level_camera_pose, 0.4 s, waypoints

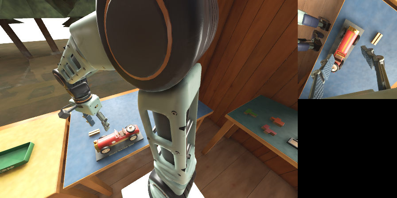R -257 435 301, 0 100 1, -95 0 30, 80. Base. Camera 677, 0 65 76, 100 0 0
R436609325500600501405500530080 B500500500

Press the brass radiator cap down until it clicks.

done
